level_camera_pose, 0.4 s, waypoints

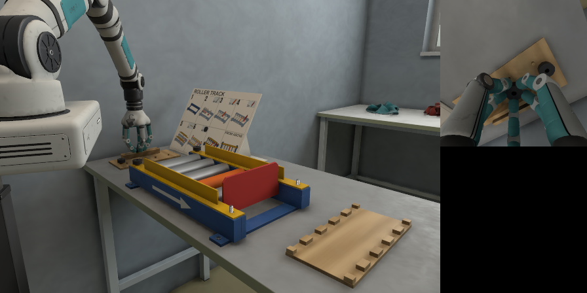R -323 316 1194, 0 100 0, -63 0 78, 23, tips 0 -18 146, 18 -5 146, 12 17 146, -12 17 146, -19 -6 146. Base. Camera 378, 0 26 97, 100 2 0
R419579548500600500437500578023t500500500i500500500m500500500r500500500l500500500 B500500500

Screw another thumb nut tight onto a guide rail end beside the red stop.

R450568525500600500429500571008t500510494i485504492m490488492r509486491l515506492
